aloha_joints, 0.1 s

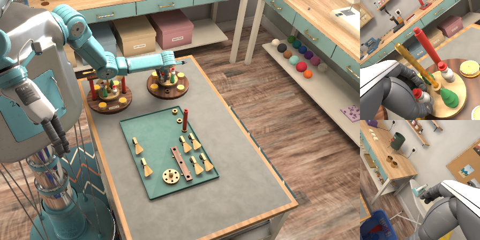R joints 112 29 -68 102 78 -109 73, 440 -115 615, 0 0 -100, 100 -8 0, 96, tips 15 -12 123, 21 106 124, 4 106 125. L joints -5 22 58 73 -20 -92 103, 59 689 76, 3 10 -99, 95 -33 0, 24, tips 15 -27 124, 24 -66 125, 6 -67 125. Torso joints 558. Base. Camera 966 -324 1208, -42 54 -73, 76 65 4
[-0.092, 0.392, 1.009, 1.273, -0.357, -1.601, 1.804, 0.25, 0.015, -0.027, 0.124, 0.024, -0.066, 0.125, 0.006, -0.067, 0.125, 1.949, 0.502, -1.194, 1.782, 1.354, -1.898, 1.267, 1.00, 0.015, -0.012, 0.123, 0.021, 0.106, 0.124, 0.004, 0.106, 0.125, 0.558, 0.000, 0.000, 0.000]

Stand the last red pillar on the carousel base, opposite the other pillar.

[-0.092, 0.392, 1.009, 1.273, -0.357, -1.601, 1.804, 0.31, 0.015, -0.024, 0.124, 0.024, -0.070, 0.125, 0.006, -0.070, 0.125, 1.949, 0.502, -1.194, 1.782, 1.354, -1.898, 1.267, 1.00, 0.015, -0.012, 0.123, 0.021, 0.106, 0.124, 0.004, 0.106, 0.125, 0.558, 0.000, 0.000, 0.000]
